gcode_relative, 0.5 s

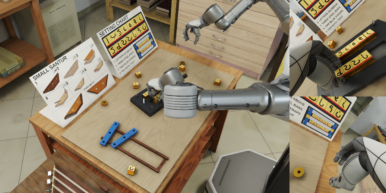R 623 -257 963, 0 0 -100, 96 -29 0, 40, tips 14 23 134, 26 79 135, 7 79 135, -11 43 71. L 612 176 876, 0 -1 -100, -95 31 0, 20, tips 16 -32 134, 25 -69 135, 7 -69 135, -11 -47 60. Base. Camera 163 1063 1843, 36 -62 -70, -86 -50 0

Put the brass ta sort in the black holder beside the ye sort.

T1 G91 G1 X0.0 Y0.0 Z0.0 A0.0 B0.0 C0.0 S40.6
T2 G91 G1 X-0.5 Y0.2 Z5.2 A0.4 B0.3 C0.0 S23.5
T2 M100 (thumb) 0.0 23.2 7.1
T2 M100 (index) 1.6 -11.9 3.7
T2 M100 (middle) 0.6 -10.9 4.1
